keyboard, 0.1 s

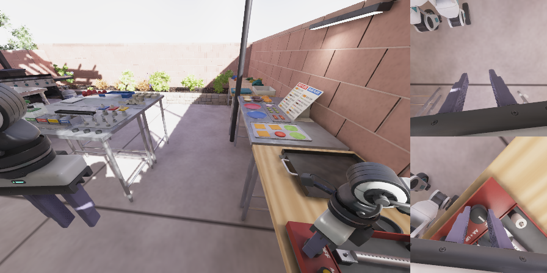R 303 459 164, 0 100 0, 87 0 48, 37. L -278 315 162, 0 100 0, -100 0 -3, 47. Base. Camera 1380, 0 52 85, 100 0 0

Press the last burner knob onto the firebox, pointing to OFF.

R> f2 x35
